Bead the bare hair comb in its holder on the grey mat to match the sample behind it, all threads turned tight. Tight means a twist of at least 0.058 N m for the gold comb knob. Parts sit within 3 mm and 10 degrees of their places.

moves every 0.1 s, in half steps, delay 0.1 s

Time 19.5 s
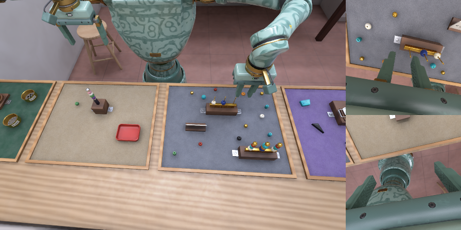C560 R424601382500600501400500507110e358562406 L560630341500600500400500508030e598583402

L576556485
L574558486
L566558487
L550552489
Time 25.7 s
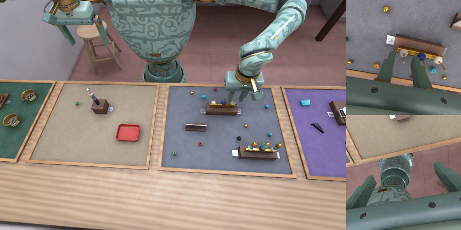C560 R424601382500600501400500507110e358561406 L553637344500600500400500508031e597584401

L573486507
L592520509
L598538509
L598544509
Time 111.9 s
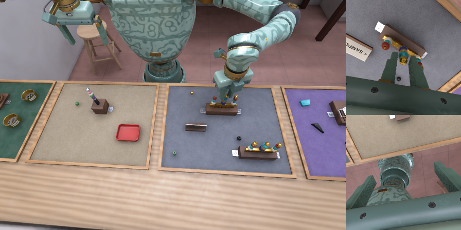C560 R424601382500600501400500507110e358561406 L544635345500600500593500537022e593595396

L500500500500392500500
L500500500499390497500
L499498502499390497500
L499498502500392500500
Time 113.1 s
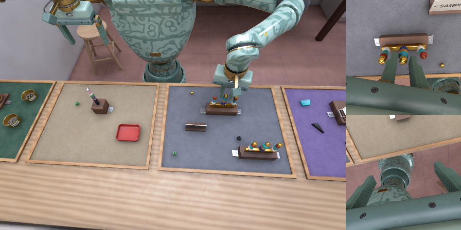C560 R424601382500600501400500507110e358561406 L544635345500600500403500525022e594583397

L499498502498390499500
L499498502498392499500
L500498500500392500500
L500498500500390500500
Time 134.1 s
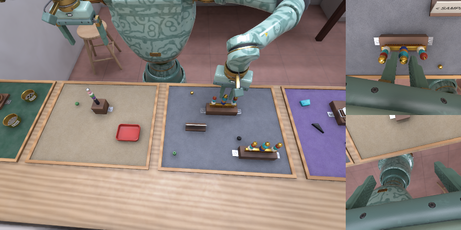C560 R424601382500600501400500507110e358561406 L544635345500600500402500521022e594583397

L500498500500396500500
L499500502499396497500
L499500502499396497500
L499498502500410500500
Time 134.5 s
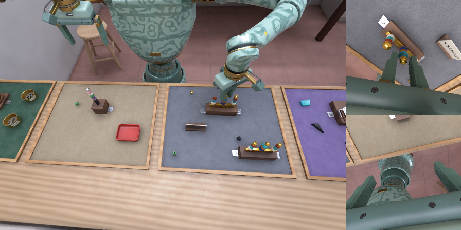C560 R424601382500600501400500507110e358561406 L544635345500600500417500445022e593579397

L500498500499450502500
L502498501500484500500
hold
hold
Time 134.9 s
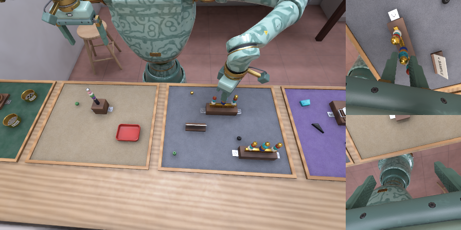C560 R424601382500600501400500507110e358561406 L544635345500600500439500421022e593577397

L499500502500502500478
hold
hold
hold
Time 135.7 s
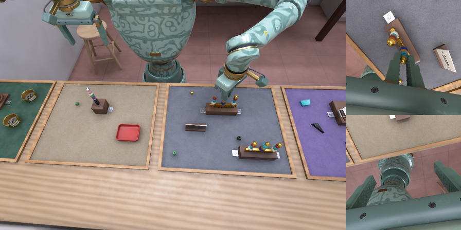C560 R424601382500600501400500507110e358561406 L544635345500600500420500440013e593578397

L500500500500604500500
L500500500502604501500
L500500500502606501500
L499500502499606502500
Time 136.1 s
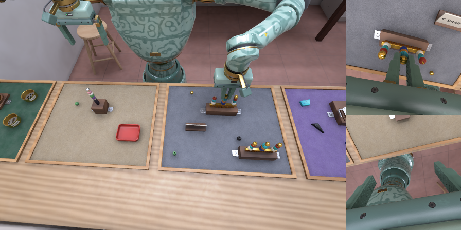C560 R424601382500600501400500507110e358561406 L544635345500600500401500516013e594582397

L499500502499604502500
L499500502502604501500
L499500502502604501500
L499500502502606501500
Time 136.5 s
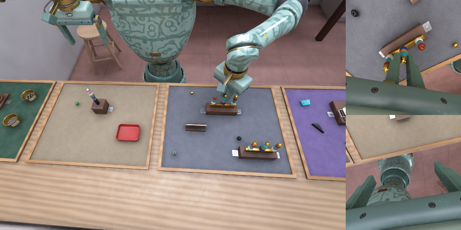C560 R424601382500600501400500507110e358561406 L544635344500600500443500582013e594586396

L499500502502606501500
L499500502502604501500
L499500502502604501500
L501500503502606501500
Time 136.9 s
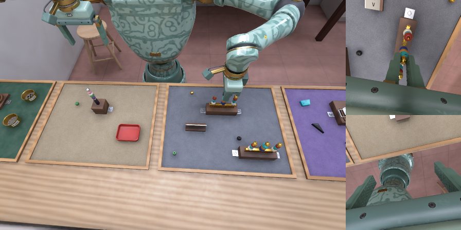C560 R424601382500600501400500507110e358561406 L544635344500600500519500598013e594590396

L501500503502606501500
L499500502502604501500
L499500502502606501500
L500500500502606501500
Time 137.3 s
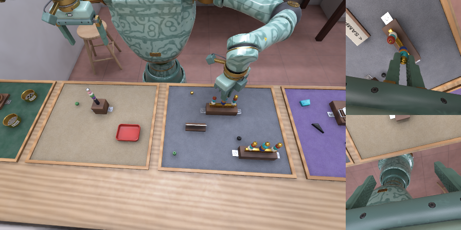C560 R424601382500600501400500507110e358561406 L544635345500600500584500555013e593594396

L502500501499606502500
L501500503499606502500
L499500502500592500500
L500500500500552500500
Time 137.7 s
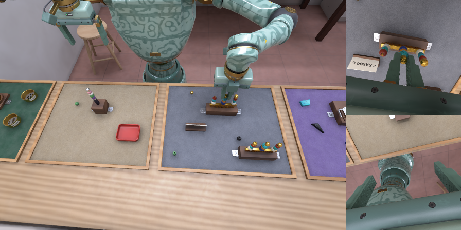C560 R424601382500600501400500507110e358561406 L544635345500600500598500479012e592598395

L500500500500518500500
hold
hold
L499500502500500500518
hold
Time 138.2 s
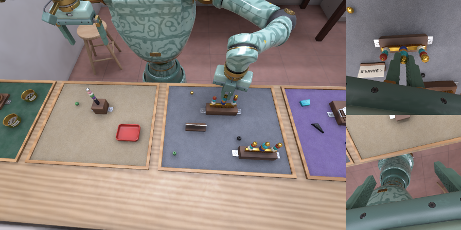C560 R424601382500600501400500507110e358561406 L544635344500600500594500465012e592600395

hold
hold
L502494501
L502476501
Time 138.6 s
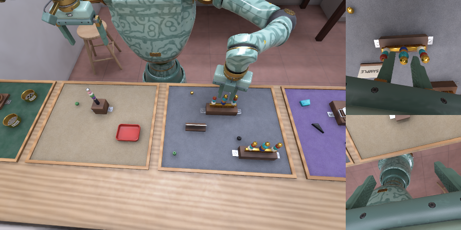C560 R424601382500600501400500507110e358561406 L544635345500600500594500465030e592600395

L497454503500490500500
L490436509500458500500
L480434517500428500500
L462458532500410500500
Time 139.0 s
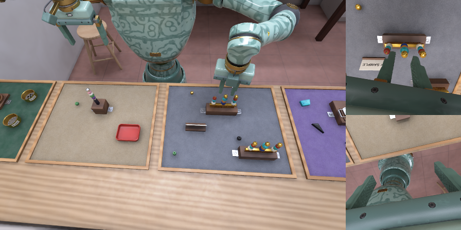C560 R424601382500600501400500507110e358561406 L543626345500600500598500478030e592593394

L450492541500402500500
L446524544501400498500
L450546541500402500500
L453558539500400500500
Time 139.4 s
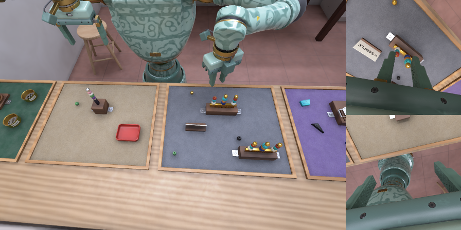C560 R424601382500600501400500507110e358561406 L533624353500600500588500548030e591585393

L455562539500400500500
L456562538500400500500
L458562537500402500500
L462562534499402502500
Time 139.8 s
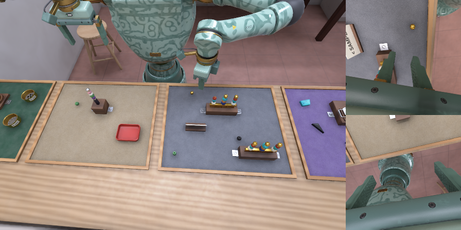C560 R424601382500600501400500507110e358561406 L523637361501600500531500595030e589586391

L466560529499412502500
L475548522500440500500
L486534513500468500500
L495516507500486500500
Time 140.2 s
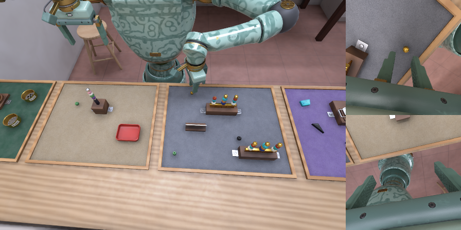C560 R424601382500600501400500507110e358561406 L515651368500600500467500594030e584589387

hold
hold
hold
hold
L500514500
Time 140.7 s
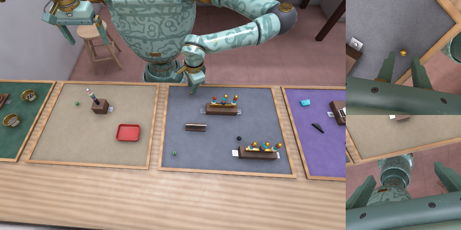C560 R424601382500600501400500507110e358561406 L515652368500600500464500593030e584590387

L499530502
L499534502
L502530501
L502516501
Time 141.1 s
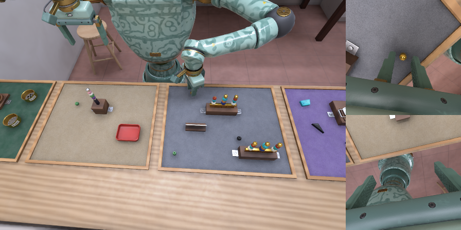C560 R424601382500600501400500507110e358561406 L515658368500600500464500593030e584593386

hold
hold
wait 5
L500500500500500500470
hold
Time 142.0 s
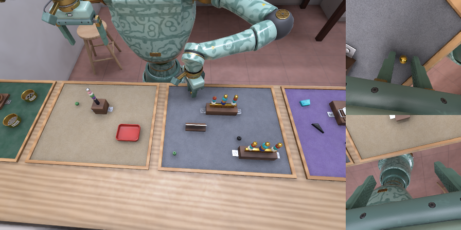C560 R424601382500600501400500507110e358561406 L515660368500600500464500593030e584594386

hold
hold
L502488501
L503472499
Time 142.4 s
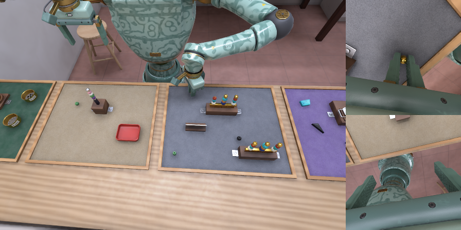C560 R424601382500600501400500507110e358561406 L515660368500600500464500593013e584594386

L504458495500480500500
L508450492500442500500
L512448488500416500500
L514450482500408500500
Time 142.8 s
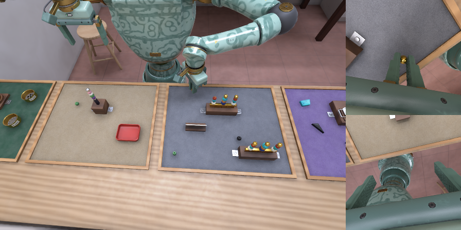C560 R424601382500600501400500507110e358561406 L516652367500600500446500584013e585588387

L519452476500406500500
L523456471501404498500
L526460470501406498500
L527462468499406497500
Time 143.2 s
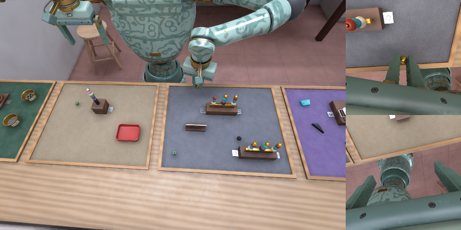C560 R424601382500600501400500507110e358561406 L520641362500600500404500527013e587579390

L530466465498406499500
L532470461498408499500
L532474461498408499500
L532476461498406499500
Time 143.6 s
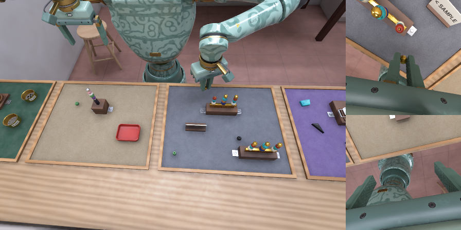C560 R424601382500600501400500507110e358561406 L527634354500600500409500458013e588572392

L531480463498420499500
L526484470501442498500
L518490479501466498500
L508494492498486499500
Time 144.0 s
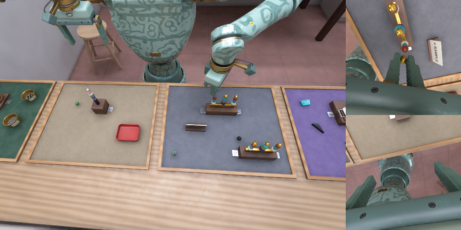C560 R424601382500600501400500507110e358561406 L533630346500600500449500414013e587568393

hold
hold
hold
L499512502
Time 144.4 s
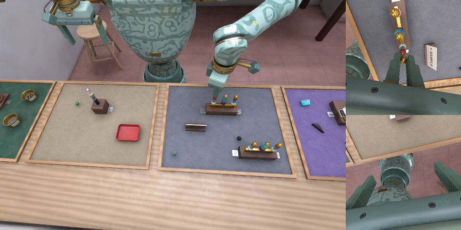C560 R424601382500600501400500507110e358561406 L534629345500600499454500411013e587567394

L498522504
L498522504
L501516503
L501512503
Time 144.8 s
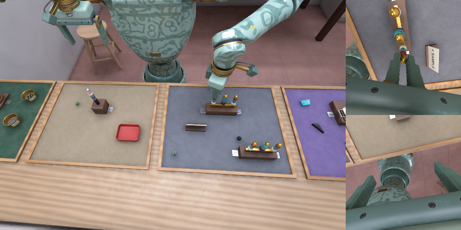C560 R424601382500600501400500507110e358561406 L534633345500600500454500411013e587569393

L500510500500508500500
L500506500502546501500
L499502502502588501500
L499502502502606501500
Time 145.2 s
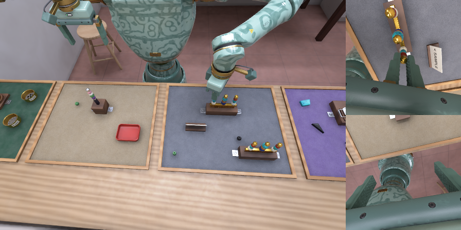C560 R424601382500600501400500507110e358561406 L534635345500600500441500419013e588571393

L499502502502610501500
L499502502502610501500
L499502502502612501500
L501502503502612501500
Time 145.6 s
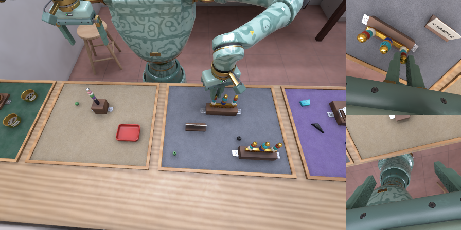C560 R424601382500600501400500507110e358561406 L534635345500600500401500487013e589576392

L501502503502610501500
L499502502502610501500
L499502502502610501500
L499502502502612501500
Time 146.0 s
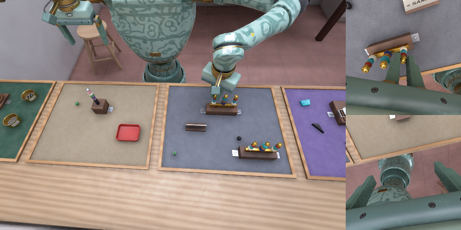C560 R424601382500600501400500507110e358561406 L534635345500600500424500565013e589581392

L501502503500612500500
L501502503499610502500
L501502503502610501500
L499502502502610501500
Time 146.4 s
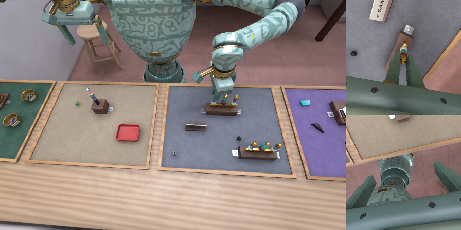C560 R424601382500600501400500507110e358561406 L534635345500600499507501600013e590587392

L499502502502612501500
L499502502502612501500
L501502503502610501500
L501502503500610500500
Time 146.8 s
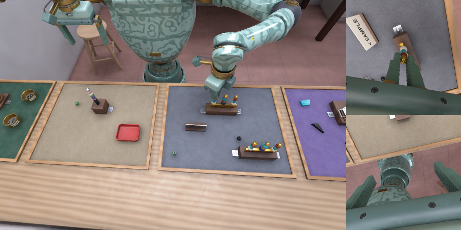C560 R424601382500600501400500507110e358561406 L534635345500600500572500569013e589591391

L499502502500612500500
L500502500502612501500
L500502500502610501500
L499502502500610500500
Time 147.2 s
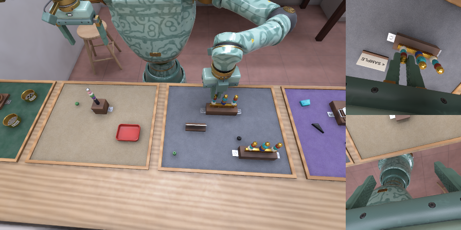C560 R424601382500600501400500507110e358561406 L535635345500600500600500492013e588596391

L499502502500612500500
L500502500502612501500
L500502500502602501500
L499502502499564502500
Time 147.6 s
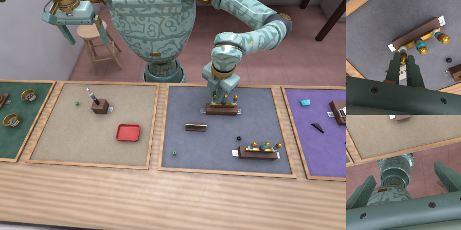C560 R424601382500600501400500507110e358561406 L535635345500600500561500421013e587601390

L499502502499524502500
hold
hold
L499502502502500501510
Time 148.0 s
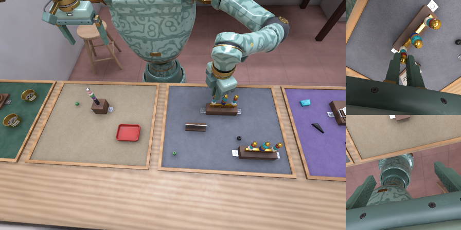C560 R424601382500600501400500507110e358561406 L535635345500600499537499407013e586603390

L499502502500500500509
L499502502500500500500
hold
L500498500500492500500
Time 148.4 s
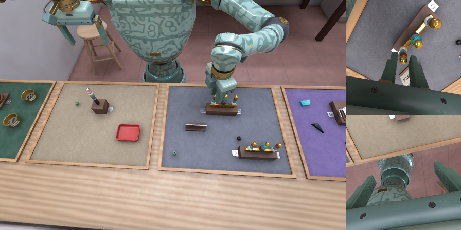C560 R424601382500600501400500507110e358561406 L535635345500600500537500407022e586603390

L500498500500454500500
L501498503500412500500
L501498503500394500500
L500498500498392499500
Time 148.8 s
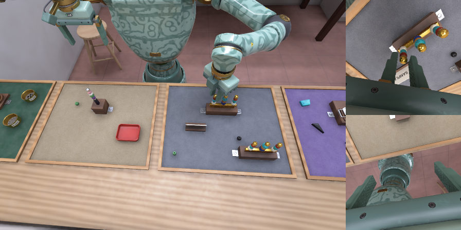C560 R424601382500600501400500507110e358561406 L535635345500600500566500425022e587600390

L500500500498392499500
L500500500500390500500
L499498502500390500500
L499498502501390498500
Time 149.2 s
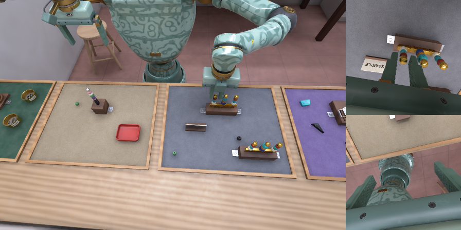C560 R424601382500600501400500507110e358561406 L535635345500600500600500499022e589595391

L499498502501392498500
L500498500498392499500
L502498501498390499500
L502498501500390500500
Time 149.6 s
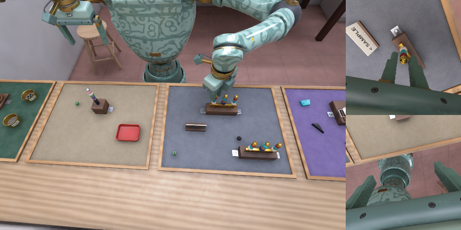C560 R424601382500600501400500507110e358561406 L534635345500600500568500573022e589589391

L500498500500392500500
L499498502498392499500
L499500502499390497500
L499500502500390500500
